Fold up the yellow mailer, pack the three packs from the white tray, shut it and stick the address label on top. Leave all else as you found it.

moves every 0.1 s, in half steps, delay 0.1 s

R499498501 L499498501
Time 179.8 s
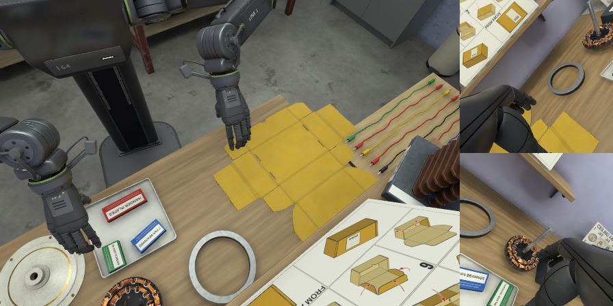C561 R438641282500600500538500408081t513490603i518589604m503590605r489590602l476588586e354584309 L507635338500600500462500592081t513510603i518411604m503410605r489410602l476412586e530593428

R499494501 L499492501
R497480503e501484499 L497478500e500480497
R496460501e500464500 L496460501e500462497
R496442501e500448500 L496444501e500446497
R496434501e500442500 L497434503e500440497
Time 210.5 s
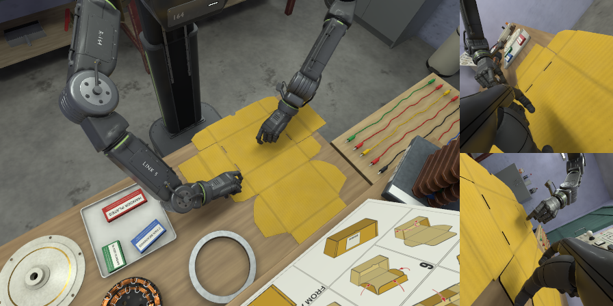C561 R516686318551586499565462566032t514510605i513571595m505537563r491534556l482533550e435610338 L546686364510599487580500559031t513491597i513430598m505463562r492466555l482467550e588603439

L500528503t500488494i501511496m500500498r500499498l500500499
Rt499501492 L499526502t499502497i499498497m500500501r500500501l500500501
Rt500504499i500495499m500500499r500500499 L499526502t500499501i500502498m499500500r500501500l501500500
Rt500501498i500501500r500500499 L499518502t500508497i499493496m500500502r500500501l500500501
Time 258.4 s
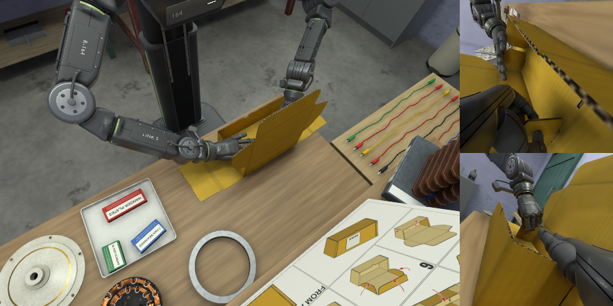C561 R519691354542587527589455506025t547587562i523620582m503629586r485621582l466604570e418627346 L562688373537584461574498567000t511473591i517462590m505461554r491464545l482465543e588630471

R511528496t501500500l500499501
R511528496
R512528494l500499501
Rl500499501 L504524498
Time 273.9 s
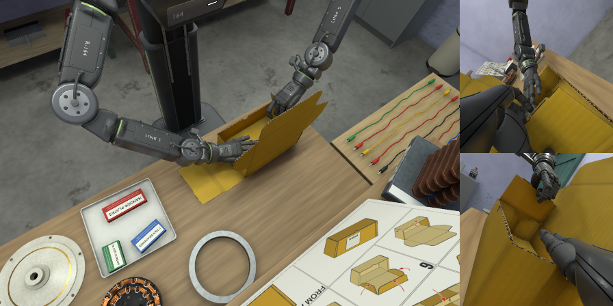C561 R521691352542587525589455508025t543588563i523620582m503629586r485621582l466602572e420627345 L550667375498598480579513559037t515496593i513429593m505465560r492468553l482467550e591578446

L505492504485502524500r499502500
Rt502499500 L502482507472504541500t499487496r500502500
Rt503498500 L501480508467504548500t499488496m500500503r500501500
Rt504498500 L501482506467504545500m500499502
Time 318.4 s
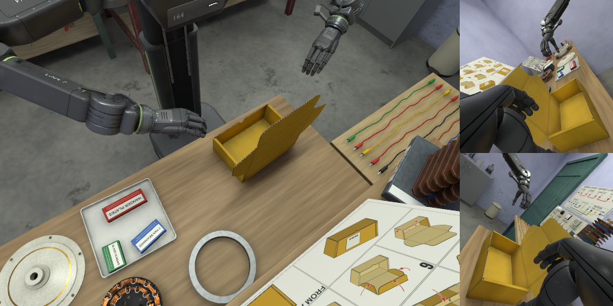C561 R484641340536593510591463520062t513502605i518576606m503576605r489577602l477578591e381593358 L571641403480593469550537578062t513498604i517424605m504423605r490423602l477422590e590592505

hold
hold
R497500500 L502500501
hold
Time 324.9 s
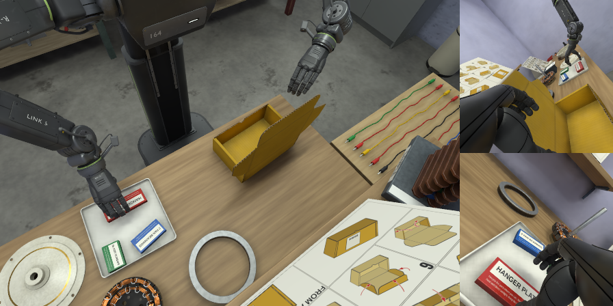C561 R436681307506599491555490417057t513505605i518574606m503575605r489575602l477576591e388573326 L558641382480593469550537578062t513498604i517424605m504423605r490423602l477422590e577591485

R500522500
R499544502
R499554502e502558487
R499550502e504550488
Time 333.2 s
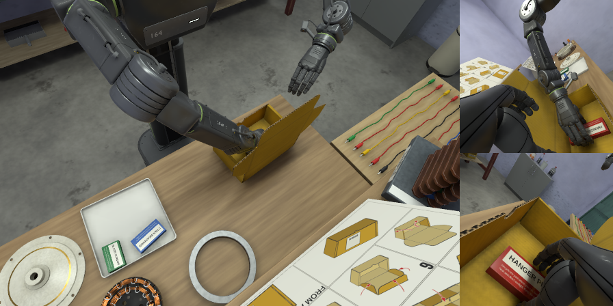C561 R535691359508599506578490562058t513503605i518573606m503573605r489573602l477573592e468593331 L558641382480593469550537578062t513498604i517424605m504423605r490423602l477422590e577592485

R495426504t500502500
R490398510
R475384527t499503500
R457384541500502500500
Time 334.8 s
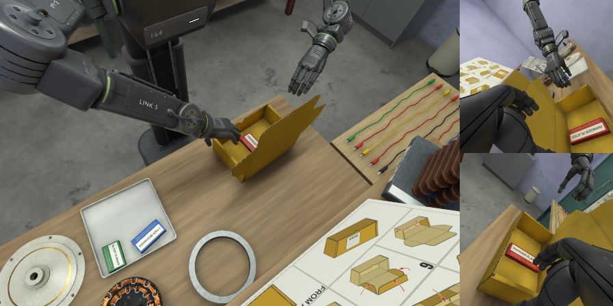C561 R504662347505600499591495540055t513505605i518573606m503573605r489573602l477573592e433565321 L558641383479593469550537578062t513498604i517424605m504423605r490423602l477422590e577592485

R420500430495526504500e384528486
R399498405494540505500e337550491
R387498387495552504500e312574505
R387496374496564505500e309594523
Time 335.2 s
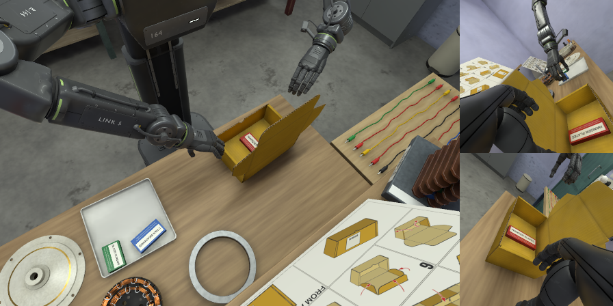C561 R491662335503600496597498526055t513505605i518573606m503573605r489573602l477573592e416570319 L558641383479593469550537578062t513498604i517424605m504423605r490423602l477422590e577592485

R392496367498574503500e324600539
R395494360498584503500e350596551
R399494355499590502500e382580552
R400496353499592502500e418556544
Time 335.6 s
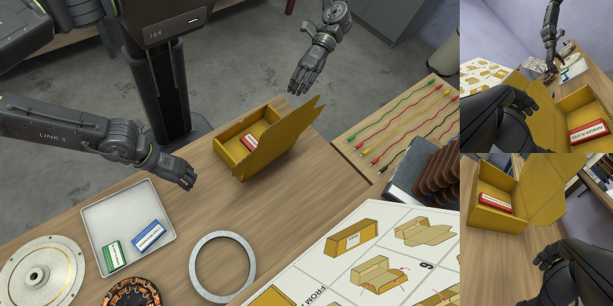C561 R475661314500600495599499486055t513505605i518573606m503573605r489573602l477573592e387585324 L558641382480593469550537578062t513498604i517424605m504423605r490423602l477422590e577592485

R403498358499592502500
R416514375499580502500
R436540402497564500500
R458572436497542500500
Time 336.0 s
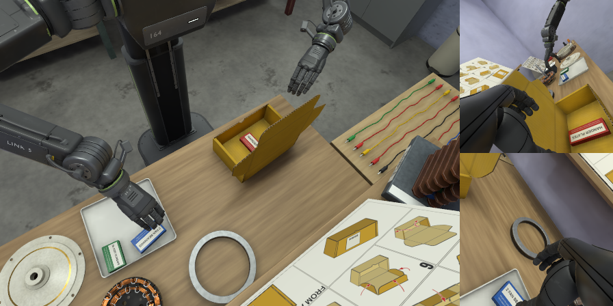C561 R460662293497600497582501442055t513505605i518573606m503573605r489573602l477573592e375592330 L558641382480593469550537578062t513498604i517424605m504423605r490423602l477422590e577592485

R476602465497524500500
R491598486
R498566496
R500532500
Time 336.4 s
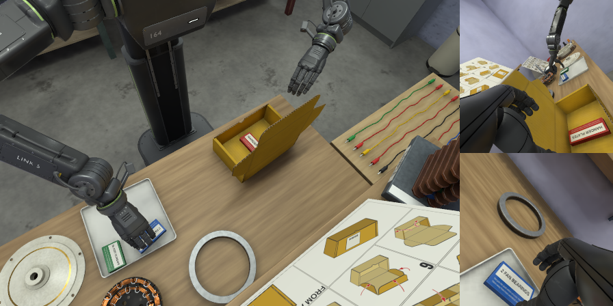C561 R456677286496600497572501431055t513505605i518573606m503573605r489573602l477573592e378596328 L558641382480593469550537578062t513498604i517424605m504423605r490423602l477422590e577592485

hold
hold
hold
hold
hold
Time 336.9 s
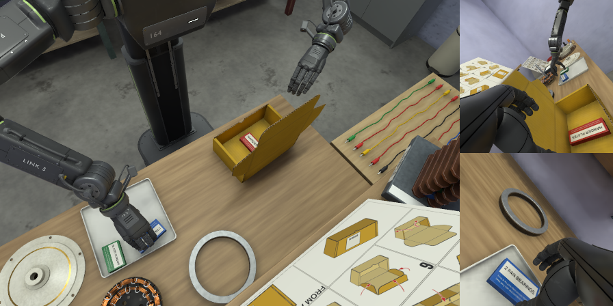C561 R456679286496600496572500431055t513505605i518573606m503573605r489573602l477573592e380597327 L558641382480593469550537578062t513498604i517424605m504423605r490423602l477422590e577592485

hold
R500498500
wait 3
R500520503
R500542503
R500554503
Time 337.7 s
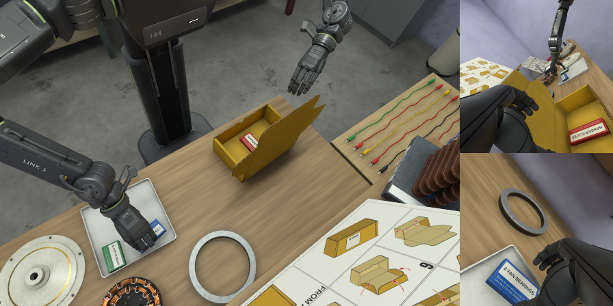C561 R456680286496600496572500431055t513505605i518573606m503573605r489573602l477573592e380598327 L558641382480593469550537578062t513498604i517424605m504423605r490423602l477422590e577592485

R499550504
R495534506
R494518508
R491506508
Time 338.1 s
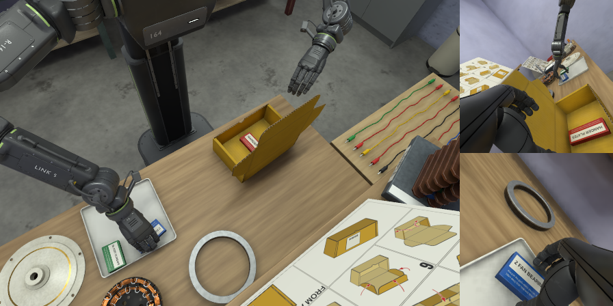C561 R456688286496600497572500431055t513505605i518573606m503573605r489573602l477573592e383601326 L558641382480593469550537578062t513498604i517424605m504423605r490423602l477422590e577592485

R491502508
R494504505e505494496
R499508502e509496494
R501510498e512504494
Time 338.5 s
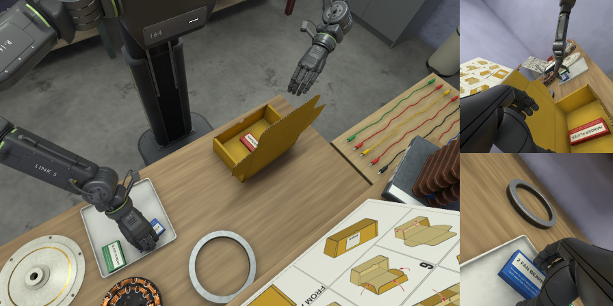C561 R455689287497600496572500431056t513505605i518574605m503574605r489573602l477573592e382601326 L558641382480593469550537578062t513498604i517424605m504423605r490423602l477422590e577592485

R501510498i500499500e508506496
hold
hold
hold
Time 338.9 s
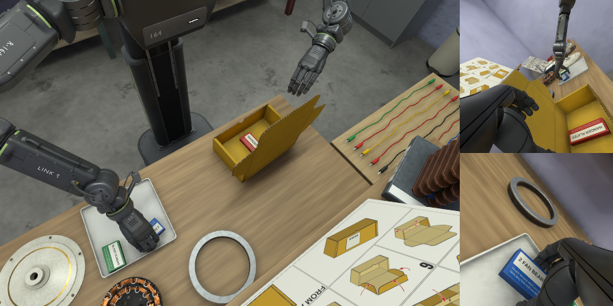C561 R455691287496600496572500431055t513505605i518573605m503573605r489573602l477573592e383602326 L558641382480593469550537578062t513498604i517424605m504423605r490423602l477422590e577592485

hold
Rt500505500i500495500m500495500r500495500l500497500
Rl500497500
R502498501t500505500m500495500l500498499
Rt500504500i500495500m500495500r500495500l499501499
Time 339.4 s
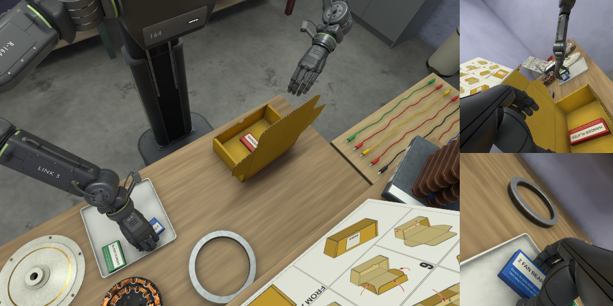C561 R455691287496600496572500431048t513509605i518569605m503569605r489569602l478568593e383602326 L558641382480593469550537578062t513498604i517424605m504423605r490423602l477422590e577592485

Rt500504500i500495500m500495500r500495500l499503498
Rt500504500i500495500m500495500r500495500l499504498
Rt500501500i500499500m500499500r500495500l499508498
Rt500510499i500497499m500499499r500499500
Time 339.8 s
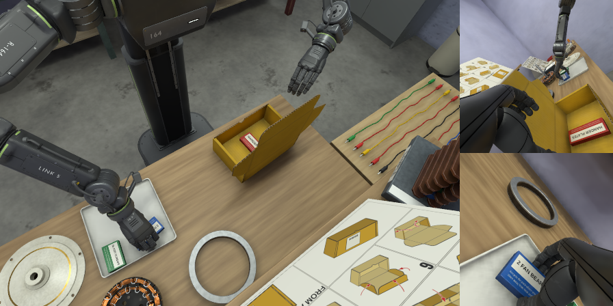C561 R455691287496600496572500431043t513510605i518565606m503565606r489565603l478568593e383602325 L558641382480593469550537578062t513498604i517424605m504423605r490423602l477422590e577592485

Rt501518497i500493499m500497499r501498499l499506499
Rt501523495i500490498m500495498r501497499
Rt501521496
Rt500522495i499487498m500492498r500497499l500499500
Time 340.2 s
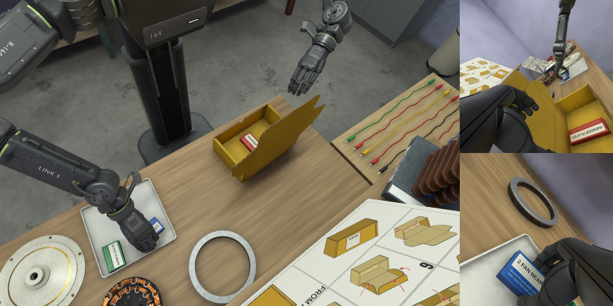C561 R455691287496600496572500431040t513513604i518566605m503566605r490565602l477575592e383602325 L558641382480593469550537578062t513498604i517424605m504423605r490423602l477422590e577592485

hold
Rm500493499
Ri500488498l500499500
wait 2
R499470502
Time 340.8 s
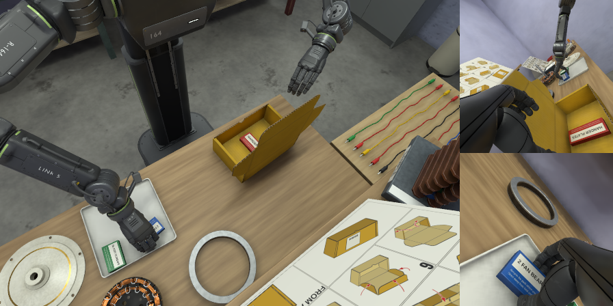C561 R455691287496600496572500431040t513513604i517565605m503565605r489565602l477573592e383602325 L558641382480593469550537578062t513498604i517424605m504423605r490423602l477422590e577592485

R499436502
R499400502
R499378504500498500500
R508374519500490500500
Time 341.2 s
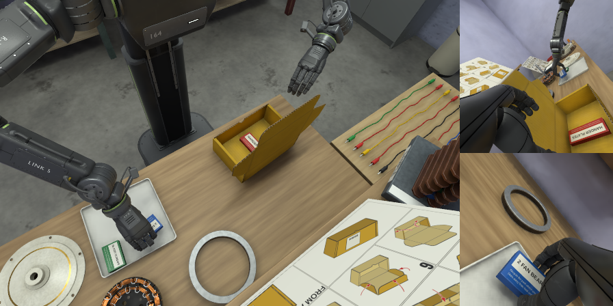C561 R455680286496600496572500431040t513513604i517565605m503565605r489565602l477573592e381599327 L558641382480593469550537578062t513498604i517424605m504423605r490423602l477422590e577592485

R521384538500478500500
R543416569500458500500e488476506
R563450597500438500500e509480494 Le502496497
R576478619500424500500e530484483
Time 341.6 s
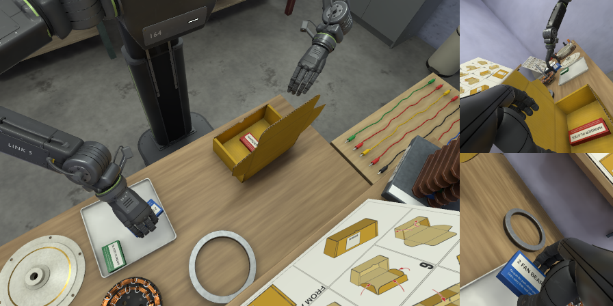C561 R460664293497600495581500442040t513513604i517565605m503565605r489565602l477573592e375593330 L558641382480593469550537578062t513498604i517424605m504423605r490423602l477422590e577592485

R585492630502416501500e544484471
R589496636502412501500e563482462
R590498637500414500500
R594500635501418498500
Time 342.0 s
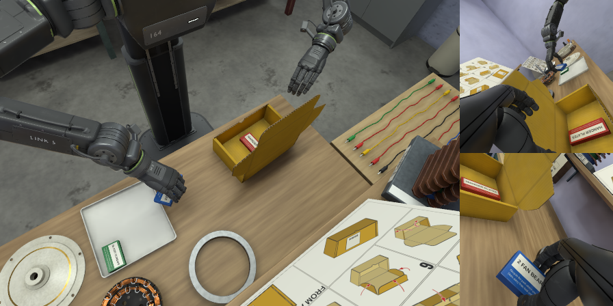C561 R474662313499600494599501484040t513513604i517565605m503565605r489565602l477573592e381591326 L558641382480593469550537578062t513498604i517424605m504423605r490423602l477422590e577592485

R597500632501426498500
R605500628503436500500e631484455
R610502624503444500500t499521495r500498500l500499500
R615502620501452498500
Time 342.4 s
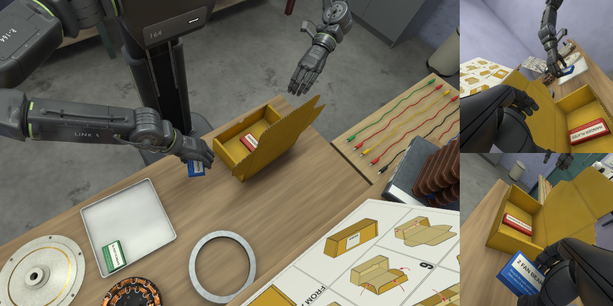C561 R490662333501600494597501523040t513513604i517565605m503565605r489565602l477573592e397589319 L558641382480593469550537578062t513498604i517424605m504423605r490423602l477422590e577592485

R619502615501458498500
R621500615501462498500e666506498
R623500613501464498500e668504512
R621502609501464498500
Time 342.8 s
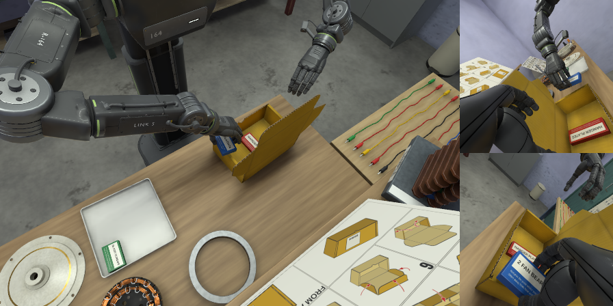C561 R509663351502600495589501546040t512513604i517565605m503565605r489566602l477572592e422588315 L558641382480593469550537578062t513498604i517424605m504423605r490423602l477422590e577592485

R617506594501468498500
R605516553500476497500
R589532511500484497500
R565554483
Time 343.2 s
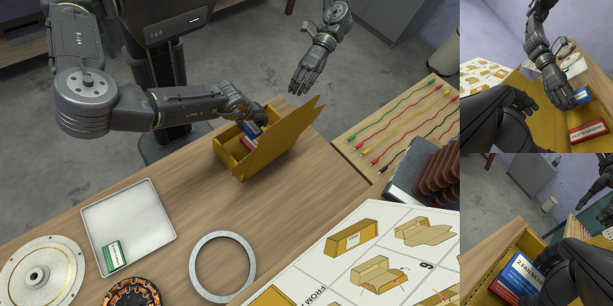C561 R528665363502600495580501560040t512513604i517565605m503565605r489566602l477572592e446590319 L558641383480593469550537578062t513498604i517424605m504423605r490423602l477422590e577592485

R541576475
R520590483e522570517
R507596490e520566517
R502584497e515554516
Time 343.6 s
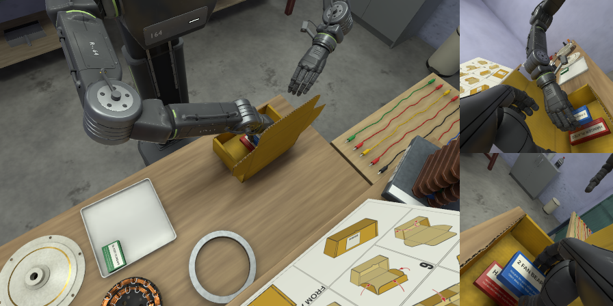C561 R535677360503600496578501562040t512513604i517565605m503565605r489566602l477572592e453600322 L558641382480593469550537578062t513498604i517424605m504423605r490423602l477422590e577592485

R498566499e512546514
R497540500e506528509
Re504516505
hold
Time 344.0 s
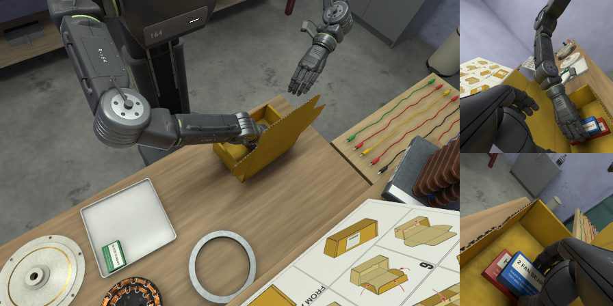C561 R535687360503600496579500562040t512513604i517565605m503565605r489566602l477572592e455608324 L558641382480593469550537578062t513498604i517424605m504423605r490423602l477422590e577592485

hold
hold
hold
Rt501521496l500499500
hold
R494500501
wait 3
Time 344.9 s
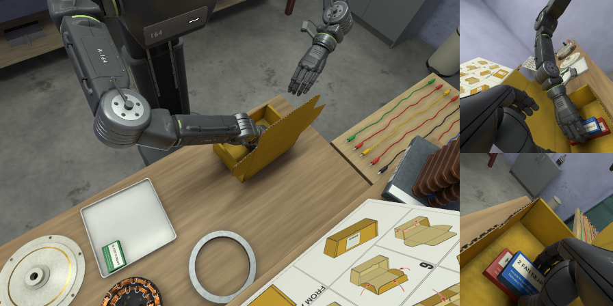C561 R535687360503600495579500562040t512513604i517565605m503565605r489566602l477571592e454609325 L558641383480593469550537578062t513498604i517424605m504423605r490423602l477422590e577592485

Rt501511498i500494499m500496499r500498500
Rt500499500i500499500m500499500r500499500
Ri500501500m500501500r500501500l500501500
Rt500499500i500502500m500502500r500502500l500502500
Rt500499500i500503500m500503500r500503500
Rt500498500i500503500m500503500r500504500l500503500
Rt500493500i500507500m500506500r500507500l500506498
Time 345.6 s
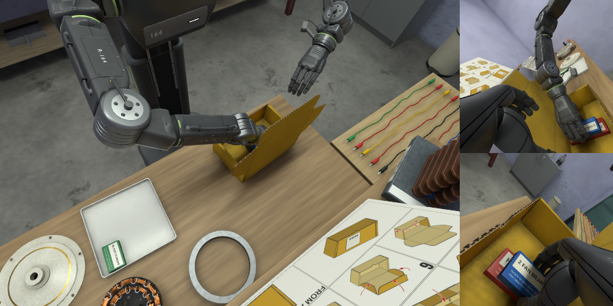C561 R535688360503600495579500562045t512511604i517568605m503568605r489568602l477573592e454609324 L558641382480593469550537578062t513498604i517424605m504423605r490423602l477422590e577592485

Rt500494500i500505500l500504499
Rt500496500
Rr501501500l500499500
hold
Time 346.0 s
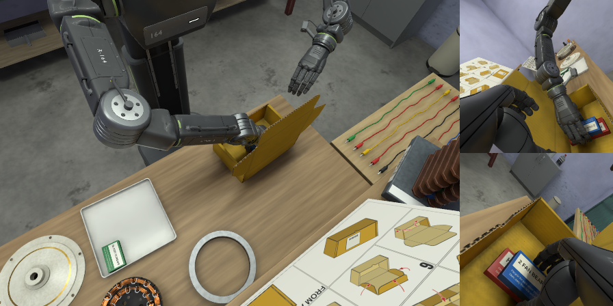C561 R535688360503600495579500562056t512505604i518573605m503573605r489574602l477576591e454609324 L558641382480593469550537578062t513498604i517424605m504423605r490423602l477422590e577592485

hold
R497488500
R497470500
R495444504
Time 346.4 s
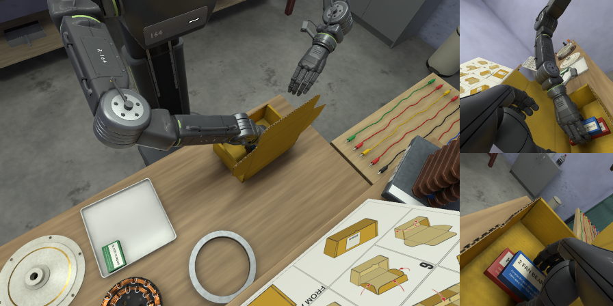C561 R535687360503600495579500562057t512505604i518573605m503574605r490574602l477572592e454608324 L558641382480593469550537578062t513498604i517424605m504423605r490423602l477422590e577592485

R490414513e491442486
R477398525e483426482
R457394541e479412482
R435408531497500498500
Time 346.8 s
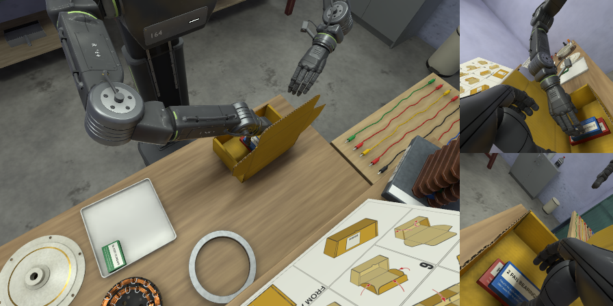C561 R534676361504600495579500562057t512505604i518573605m503574605r490574602l477572592e453600322 L558641382480593469550537578062t513498604i517424605m504423605r490423602l477422590e577592485

R413430503493502492500
R395456464488502486500
R382478430484504481500
R375492410482504477500
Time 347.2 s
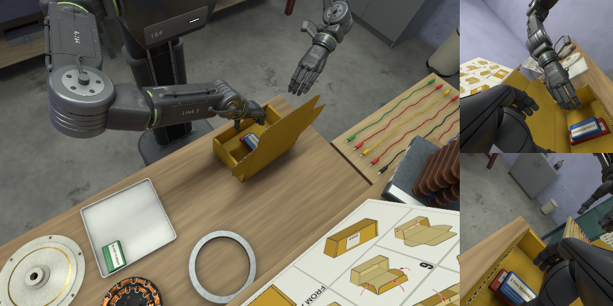C561 R522663362507599491579499561057t512505604i518573605m503574605r490574602l477572592e442589318 L558641383479593469550537578062t513498604i517424605m504423605r490423602l477422590e577592485

R371498399482506477500
R370500396481506478500e322500508
R372502395481506478500e322500525
R374502391482506481500e325508542
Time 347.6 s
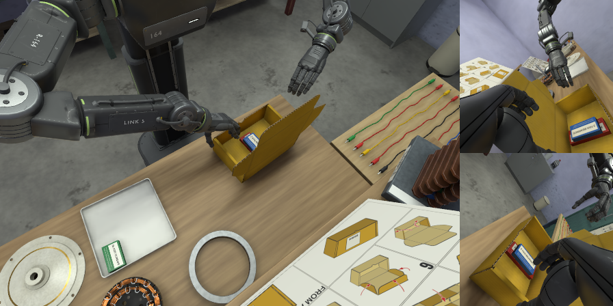C561 R503662346520596481581495559057t512505604i518573605m503574605r490574602l477572592e414589315 L558641382480593469550537578062t513498604i517424605m504423605r490423602l477422590e577592485

R376502388485508484500e331522556
R380502383488508489500e348534567
R383502379492508494500
R386502375495508496500
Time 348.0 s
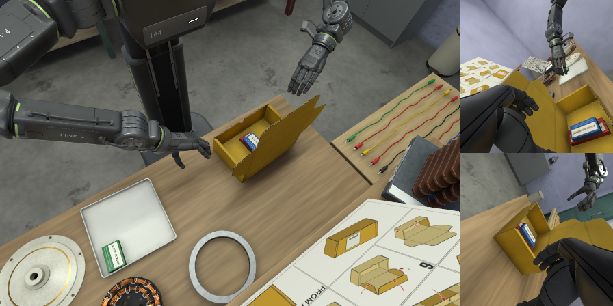C561 R484662329529592472582492557057t512505604i518573605m503574605r490574602l477572592e386592323 L558641382480593469550537578062t513498604i517424605m504423605r490423602l477422590e577592485

R387500374497510498500
R390500373498510499500
R390498373500510500500
R390498373500508500500
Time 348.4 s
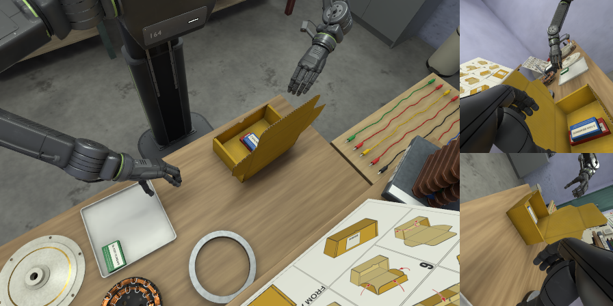C561 R466662308529591469585491553057t512505604i518573605m503574605r490574602l477572593e371595333 L558641382480593469550537578062t513498604i517424605m504423605r490423602l477422590e577592485

R391498375500508500500
R395502377497508500500
R398506382497510500500
R414524398e520502480
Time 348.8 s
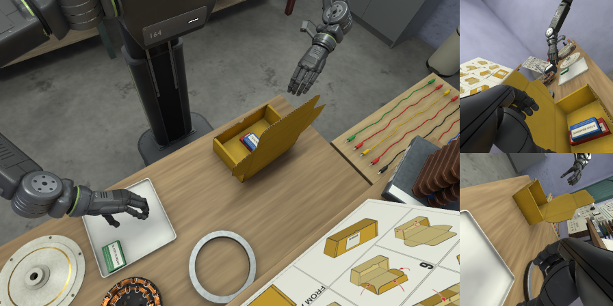C561 R448662288528591468587491549057t512505604i518573605m503574605r490574602l477572592e368596336 L558641382480593469550537578062t513498604i517424605m504423605r490423602l477422590e577592485

R433548423499506502500
R457578451499504502500
R476602472
R488598489e537546477
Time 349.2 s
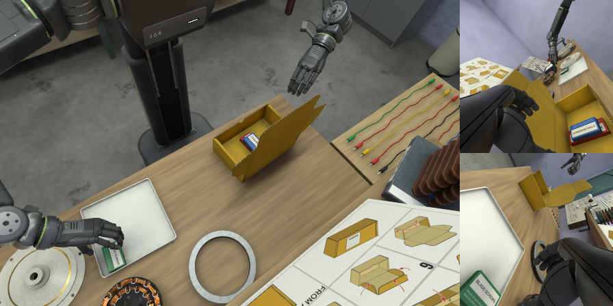C561 R436669274527591467588491546057t512505604i518573605m503574605r490574602l477572593e372597333 L558641382480593469550537578062t513498604i517424605m504423605r490423602l477422590e577592485

R496566499
R498532503499502502500
hold
hold
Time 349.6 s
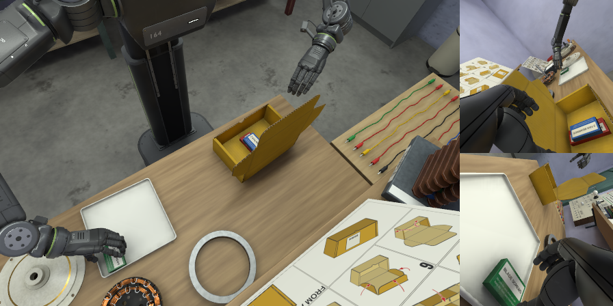C561 R435681272526591467588491546057t512505604i518573605m503574605r490574602l477572592e377603330 L558641382480593469550537578062t513498604i517424605m504423605r490423602l477422590e577592485

hold
R500524503t500501500
R500546503
R500556503e522536494
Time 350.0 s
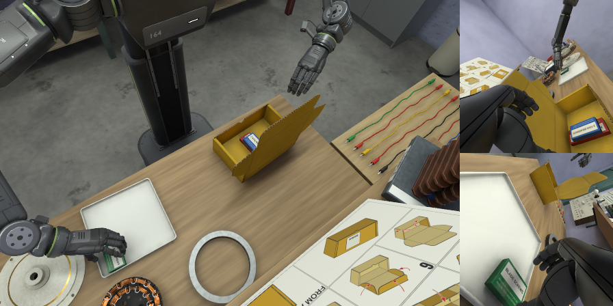C561 R435682273526591466589492545057t512505604i518573605m503574605r490574602l477572593e377603330 L558641382480593469550537578062t513498604i517424605m504423605r490423602l477422590e577592485

R500550503e517540498
R499534502
hold
hold
